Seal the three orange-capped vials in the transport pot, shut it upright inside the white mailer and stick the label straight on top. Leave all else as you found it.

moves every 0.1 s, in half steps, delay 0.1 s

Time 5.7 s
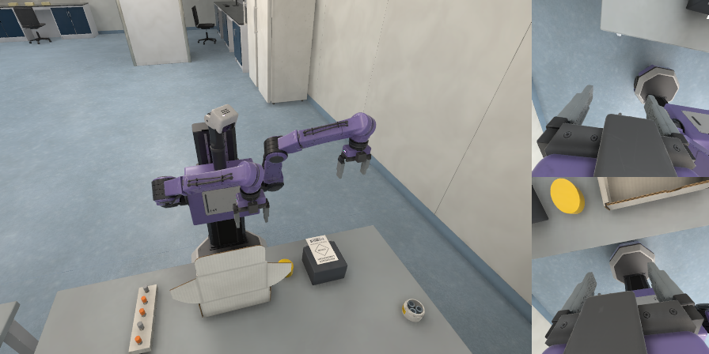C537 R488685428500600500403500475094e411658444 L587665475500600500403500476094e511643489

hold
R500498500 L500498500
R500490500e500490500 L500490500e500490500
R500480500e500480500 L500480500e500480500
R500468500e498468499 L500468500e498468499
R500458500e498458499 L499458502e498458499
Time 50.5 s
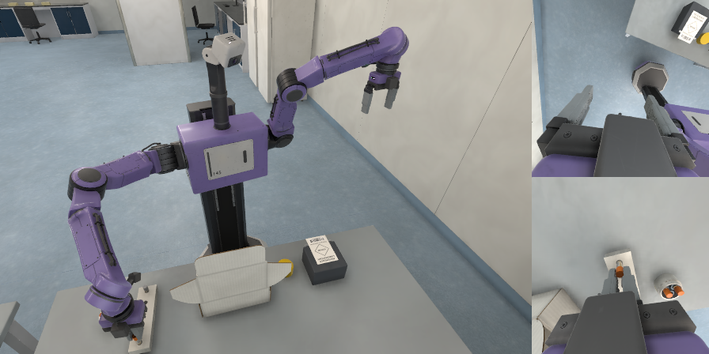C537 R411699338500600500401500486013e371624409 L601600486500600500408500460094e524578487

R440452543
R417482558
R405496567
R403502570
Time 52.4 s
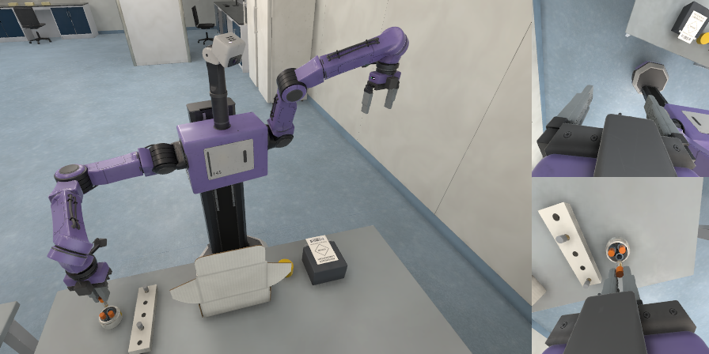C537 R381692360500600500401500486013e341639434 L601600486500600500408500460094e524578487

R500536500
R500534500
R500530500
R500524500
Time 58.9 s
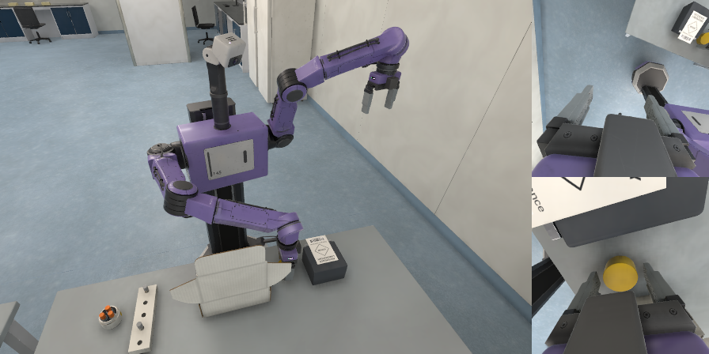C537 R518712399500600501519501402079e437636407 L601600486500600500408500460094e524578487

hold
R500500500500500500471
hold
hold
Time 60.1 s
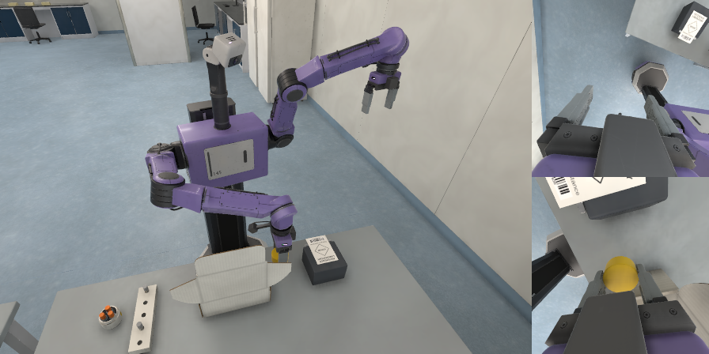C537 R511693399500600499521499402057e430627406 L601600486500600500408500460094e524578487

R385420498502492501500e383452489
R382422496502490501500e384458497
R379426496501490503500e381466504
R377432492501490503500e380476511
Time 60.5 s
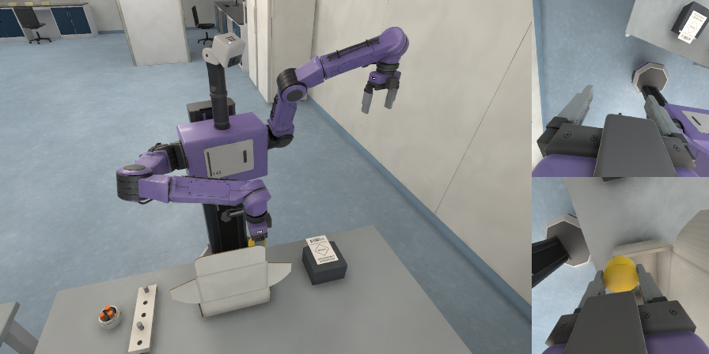C537 R492679398501600499526499403057e410618403 L601600486500600500408500460094e524578487

R373442488501490503500e379486517
R369452478501490503500e377496523
R367464473502490501500e379508528
R366476468502490501500e383520533
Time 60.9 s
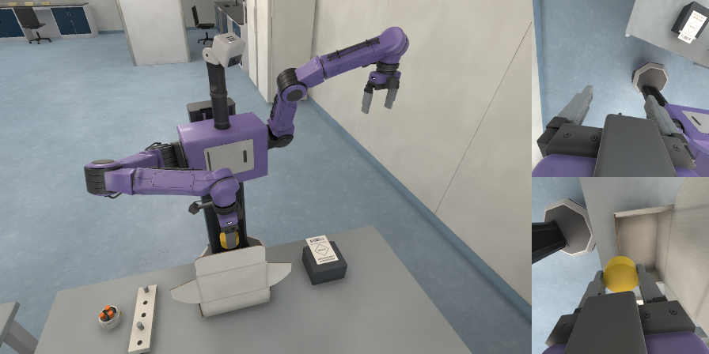C537 R470668396501600499532499405057e389615406 L601600486500600500408500460094e524578487

R365490462501490503500e388532536
R365502458501490503500
R368514452501490503500
R370522449501492503500
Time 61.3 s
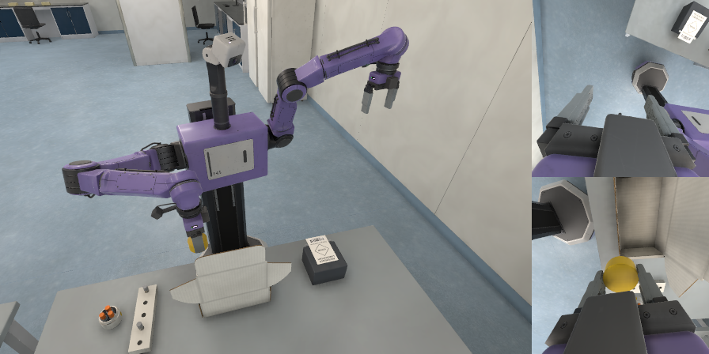C537 R446667389501600500537499407057e368620412 L601600486500600500408500460094e524578487

R372528446501492503500
R372532446501492503500
R373534444499492502500
R373536444499492502500
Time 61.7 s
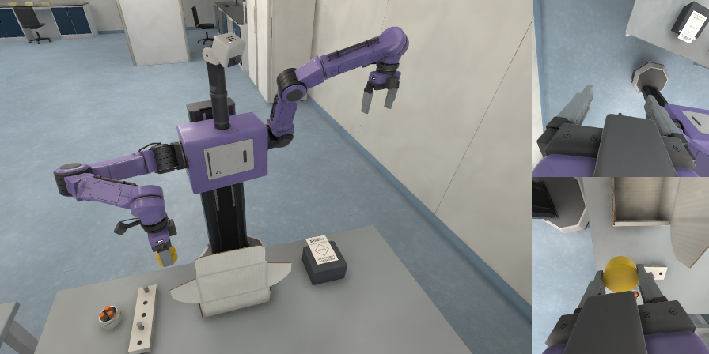C537 R427670381500600500541500409057e354628420 L601600486500600500408500460094e524578487

R375538445500490500500
R377542441502488501500
R384550436499484502500
R392560432499480502500
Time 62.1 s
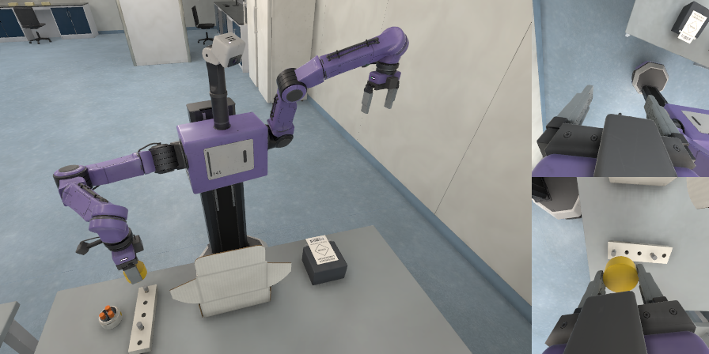C537 R403678370501600500547500412057e345636428 L601600486500600500408500460094e524578487

R398568428499476502500
R419558441499478502500
R450538463
hold
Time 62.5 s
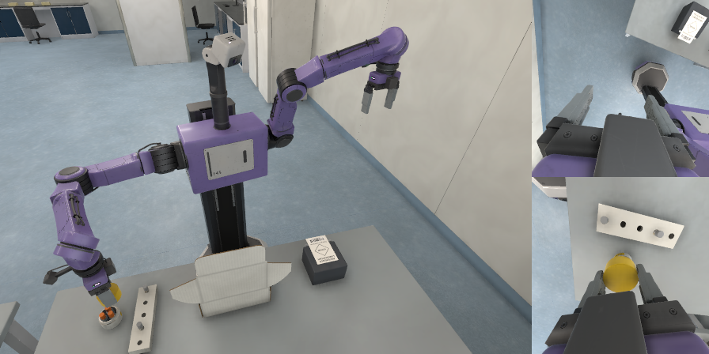C537 R388687360501600501557500418057e344639430 L601600486500600500408500460094e524578487

hold
hold
hold
hold
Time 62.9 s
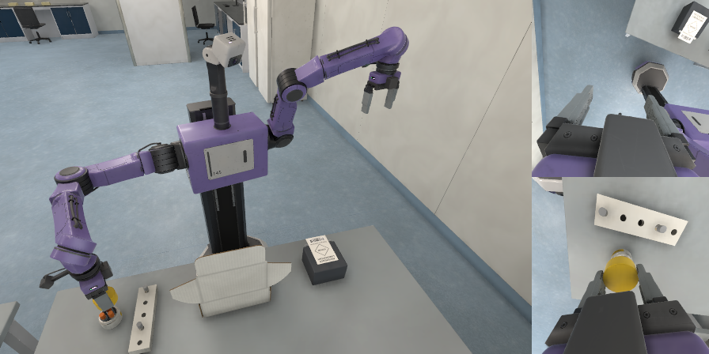C537 R385689358500600500559500419057e344639430 L601600486500600500408500460094e524578487

hold
hold
hold
R492520490
R482542483
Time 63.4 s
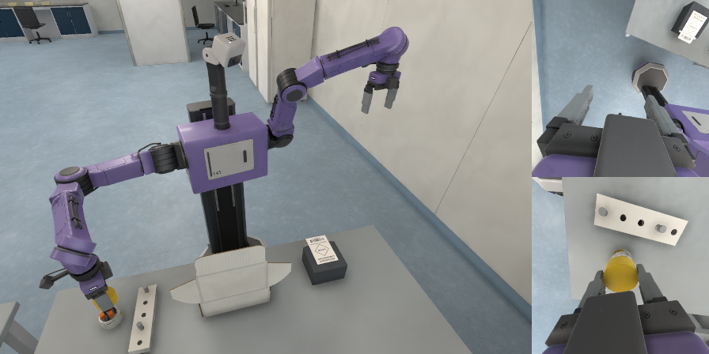C537 R385689358500600500559500419057e344639430 L601600486500600500408500460094e524578487

R480554483
R486552489
R495542497
R498536499
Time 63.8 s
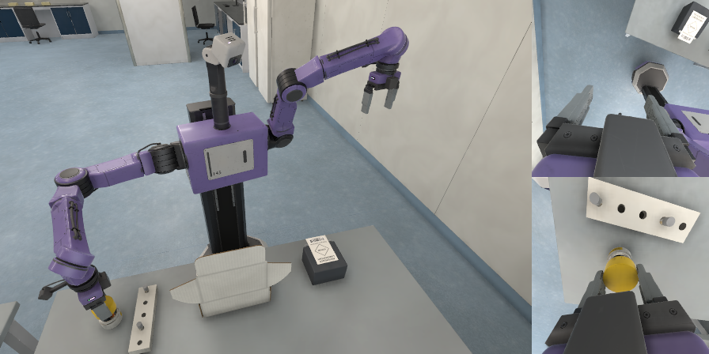C537 R382698355500600500559500420057e344640430 L601600486500600500408500460094e524578487

R500528500
R500524500
R500522500
R500518500
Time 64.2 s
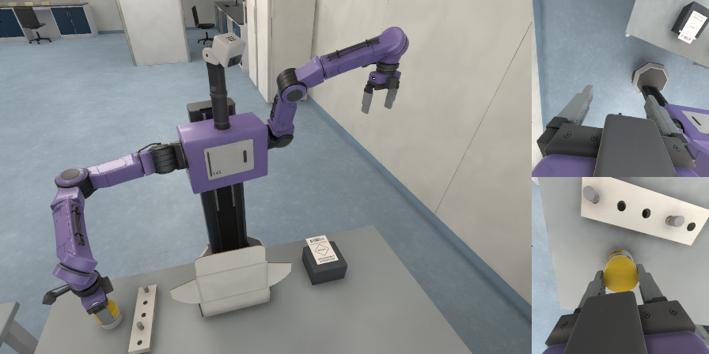C537 R382703355500600500559500419057e344640429 L601600486500600500408500460094e524578487

R499516502
hold
hold
hold
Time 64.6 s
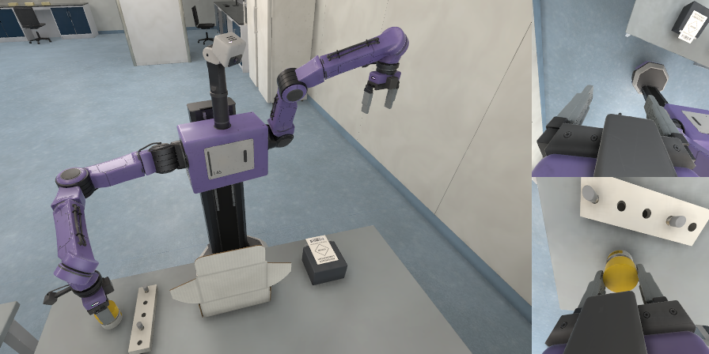C537 R382703355499600500559500419057e344640429 L601600486500600500408500460094e524578487

hold
R499514502501544498500
R500514500501588498500
R500514500501624498500e497506501
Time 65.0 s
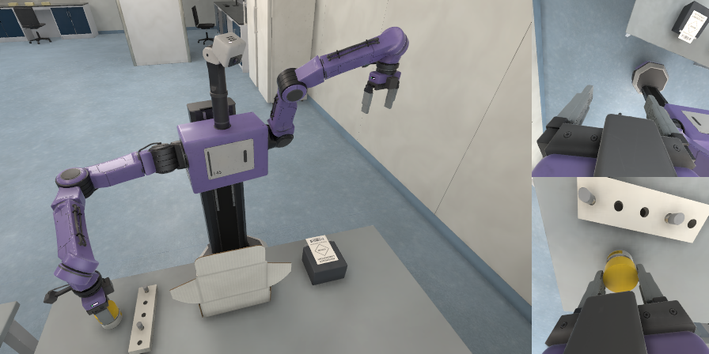C537 R382703355499600500549500413057e344640429 L601600486500600500408500460094e524578487

R500514500499632497500e496506502
R500514500498634499500e498506503
R500514500498634499500e498502503
R500514500500634500500e497502501
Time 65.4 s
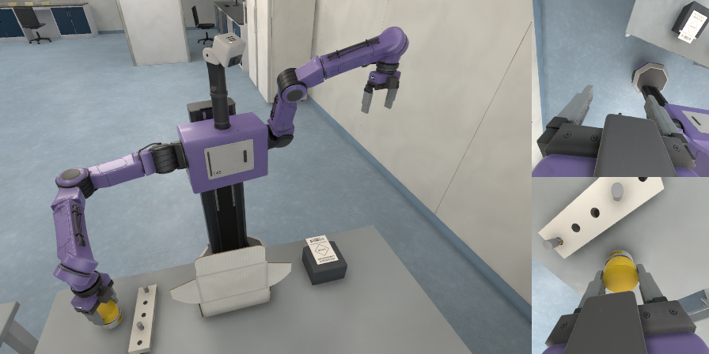C537 R382703355500600500474500404057e344641429 L601600486500600500408500460094e524579487

R498514499500636500500e499504502
R499514497500636500500
R499514497500636500500
R499512497499634502500
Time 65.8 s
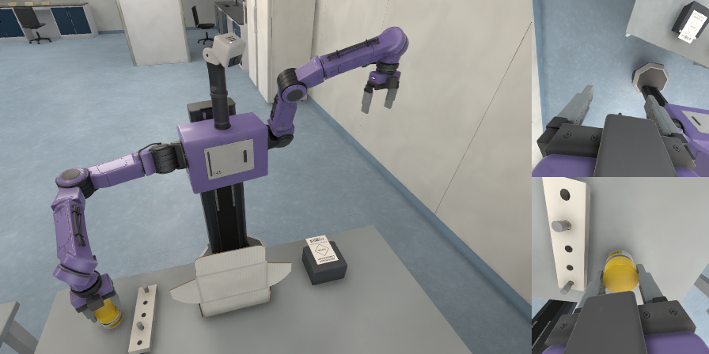C537 R383703355501600500412501452057e344641429 L601600486500600500408500460094e524579487

R498512499499634502500
R498508499500634500500
R497508501500634500500
R498508499500634500500
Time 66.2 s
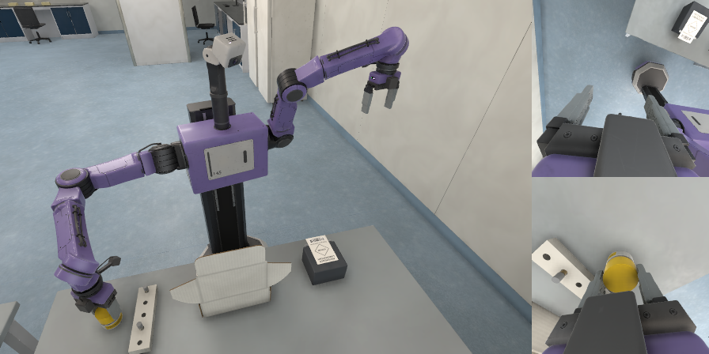C537 R383704355500600500405500530057e344640429 L601600486500600500408500460094e524579487

R498508499500634500500
R498506499500634500500
R498506499500634500500
R498506499500634500500
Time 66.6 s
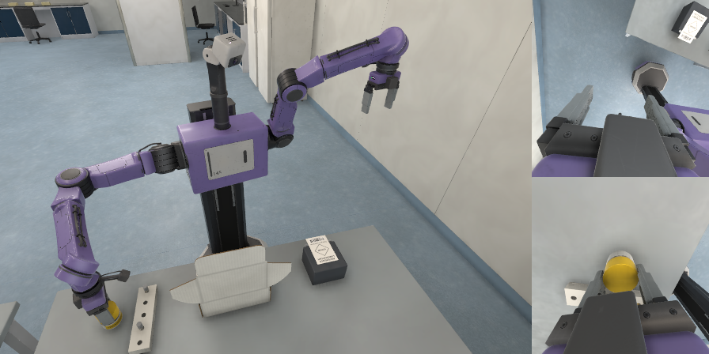C537 R383704355500600500456500590057e345640429 L601600486500600500408500460094e524579487

R498506499500626500500
R498500499500588500500
R497496501500546500513
R500494500
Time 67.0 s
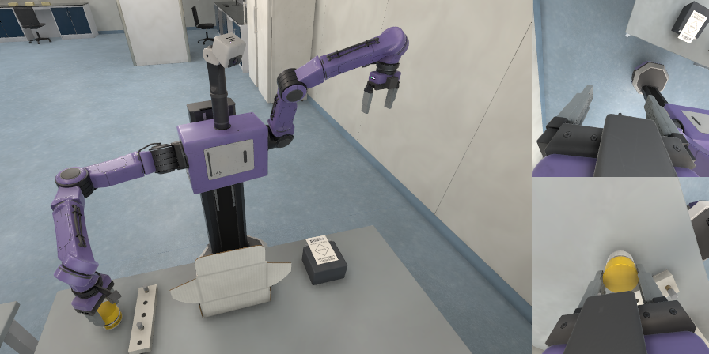C537 R382704355500600500520500598057e345639429 L601600486500600500408500460094e524579487

hold
R502496501
R500498500500492500500
R500500500500456500500
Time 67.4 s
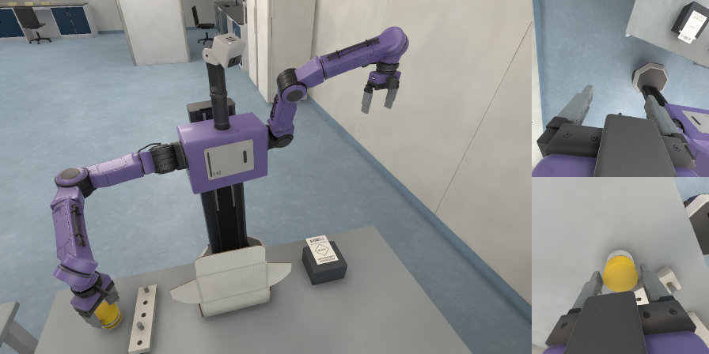C537 R382704355500600500523500597070e344639429 L601600486500600500408500460094e524579487

R500500500500416500500
R500500500500384500500
R500500500500374500500
R500500500500372500500e497508501
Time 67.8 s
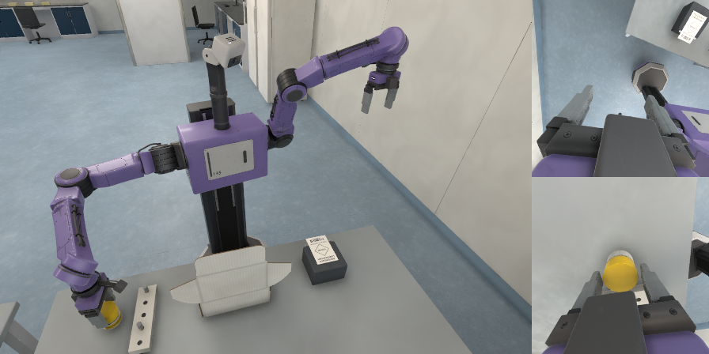C537 R382704355500600500474500597070e344639429 L601600486500600500408500460094e524579487

R500500500500372500500
R499500502500372500500
R500500500500372500500
R500500500500372500500
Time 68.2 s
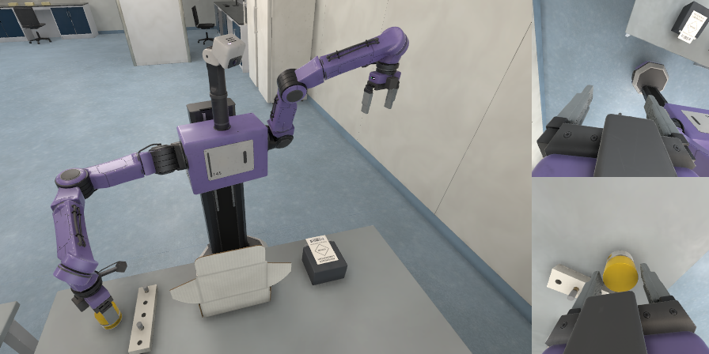C537 R382704355500600500414500551070e344640429 L601600486500600500408500460094e524579488

R500500500500372500500
R500500500500372500500
R500500500500372500500
R500500500500372500500
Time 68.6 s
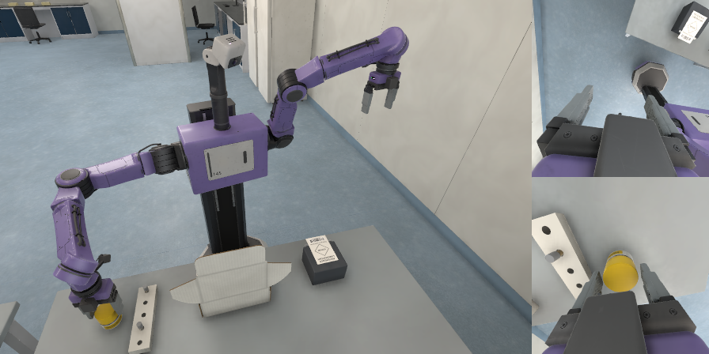C537 R382704355500600500403500476070e344640430 L601600486500600500408500460094e524579488

R500500500500370500500
R500500500500370500500
R500500500500372500500
R500500500500372500500
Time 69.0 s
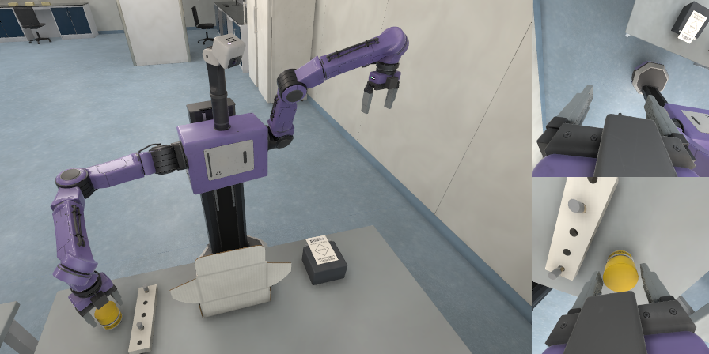C537 R382704355500600500449500414070e344640430 L601600486500600500408500460094e524579488

R500500500500372500500
R500500500500372500500
R500500500500372500500
R500500500500372500500
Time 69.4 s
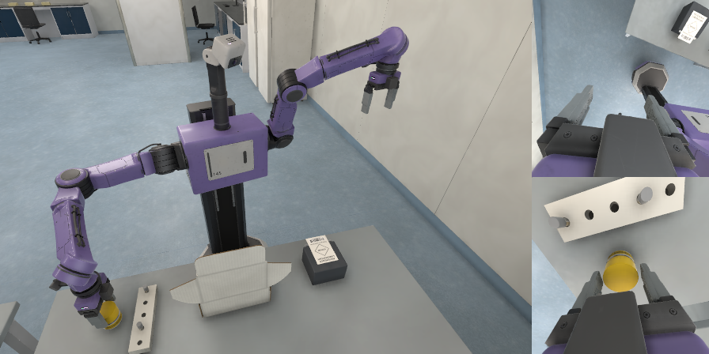C537 R382704355500600500523500403070e344640429 L601600486500600500408500460094e524579488

R500500500500372500500
R500500500500372500500
R500500500498372499500
R500500500498370499500
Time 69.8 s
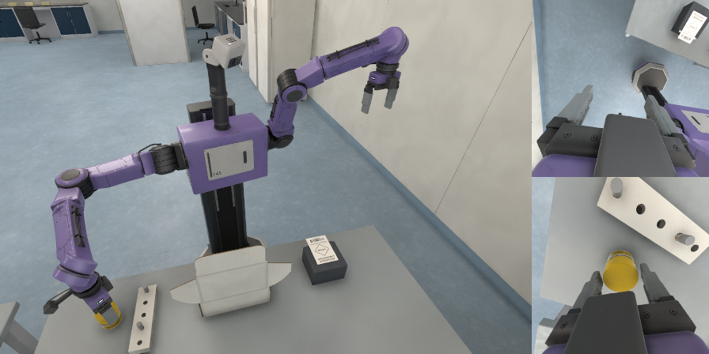C537 R382704355500600501585500447070e344640429 L601600486500600500408500460094e524579488

R502500501500378500500
R501500503500414500500
hold
R500500500500488500500
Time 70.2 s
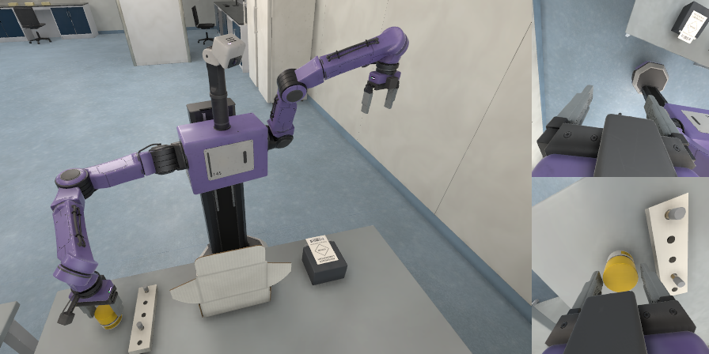C537 R382704355500600500600500509070e344640429 L601600486500600500408500460094e524579488

hold
hold
R500500500500500500480
hold
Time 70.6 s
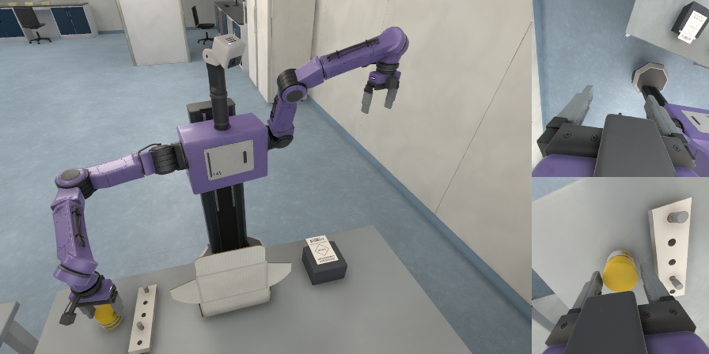C537 R382704355500600500599500512070e344640429 L601600486500600500408500460094e524579488

hold
hold
hold
R499504502
R499510502500508500500
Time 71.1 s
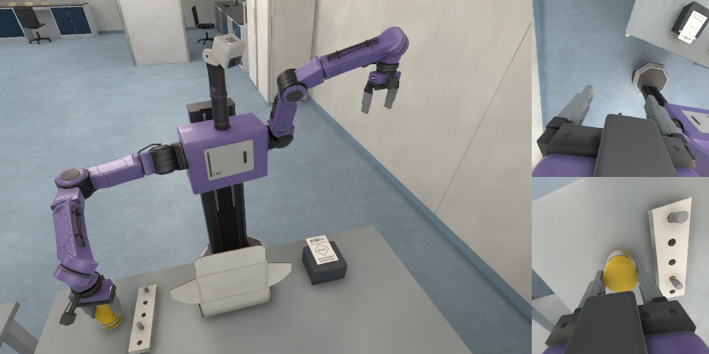C537 R382704355500600500599500512057e344640429 L601600486500600500408500460094e524579488

R499510502500546500500e499508502 Le500498500
R500510500500592500500
R500510500500624500500
R498510499500636500500
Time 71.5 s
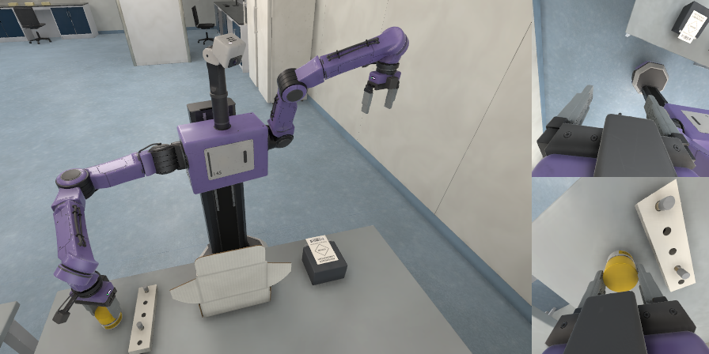C537 R382704355500600500598500479057e344641429 L601600486500600500408500460094e524579488

R498510499500636500500
R498510499500638500500
R498510499500638500500
R498510499500638500500
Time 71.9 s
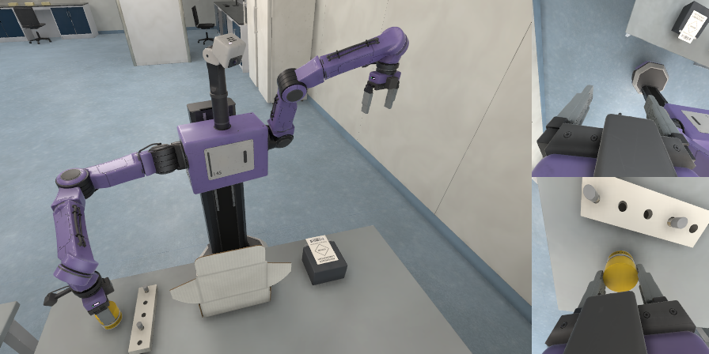C537 R382704355500600500552500414057e344641429 L601600486500600500408500460094e524579487

R500510500500638500500
R500510500500638500500
R500510500500638500500
R498508499500638500500
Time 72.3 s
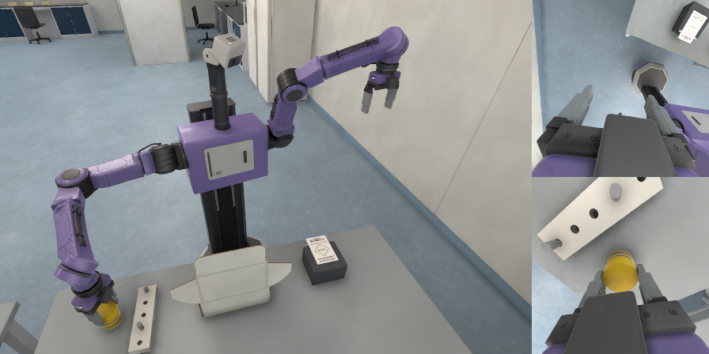C537 R382704355500600500472500404057e344640429 L601600486500600500408500460094e524579488

R498508499500638500500
R498508499500638500500e498504499
R498508499500638500500e498504499
R498508499500638500500e498504499
